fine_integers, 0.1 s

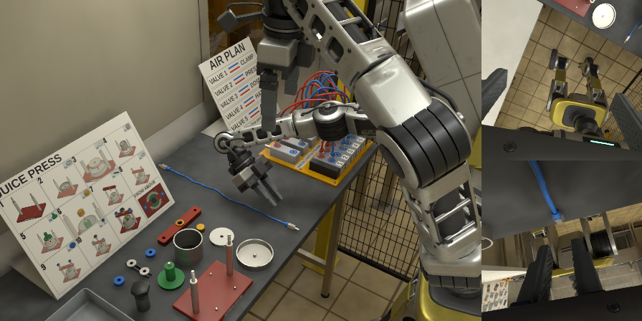R 448 -132 72, -75 20 -63, -27 -96 2, 22. L 361 182 564, 0 0 -100, 0 -100 0, 110. Base. Camera 183 828 952, 28 -75 -60, -93 -36 0
44765,-13152,7199,-27189,3854,13092,2153,36085,18159,56360,-31414,-21,-11,11000,0,0,0

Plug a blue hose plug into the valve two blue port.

44690,-12903,6285,-27110,3599,13172,2153,36077,18153,56349,-31419,-21,-4,11000,1,4,0
